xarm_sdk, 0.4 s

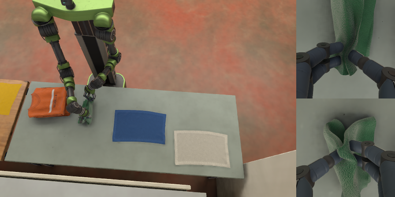R 611 61 904, 0 -15 -99, 0 -99 15, 4, tips 0 -10 142, 12 12 145, -12 12 145. L 439 60 904, 37 -14 -92, -1 -99 15, 6, tips 0 11 143, 12 -11 145, -12 -11 145. Base. Camera 1124 628 2599, -40 -3 -91, -10 99 2
right.set_servo_cartesian([611.5, 61.2, 903.5, 171.5, -0.1, 0.0])
right.set_gripper_position(30)
right.move_thumb(0.0, -9.6, 142.1)
right.move_index(11.5, 11.5, 145.2)
right.move_middle(-11.5, 12.2, 145.3)
left.set_servo_cartesian([438.7, 60.4, 903.9, 170.7, -21.6, 3.1])
left.set_gripper_position(37)
left.move_thumb(0.0, 11.3, 143.1)
left.move_index(11.5, -11.4, 144.5)
left.move_middle(-11.5, -11.3, 144.6)
base.move(0.0, 0.0, 0.0)

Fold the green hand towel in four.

right.set_servo_cartesian([612.0, 103.1, 869.4, 165.2, -0.1, 0.0])
right.set_gripper_position(0)
right.move_thumb(0.0, 7.5, 133.3)
right.move_index(11.5, -4.0, 138.1)
right.move_middle(-11.5, -4.9, 137.7)
left.set_servo_cartesian([439.1, 102.5, 869.5, 164.0, -21.2, 5.5])
left.set_gripper_position(0)
left.move_thumb(0.0, -8.8, 132.7)
left.move_index(11.5, 3.0, 138.0)
left.move_middle(-11.5, 4.5, 138.1)
base.move(0.1, -0.1, 0.0)
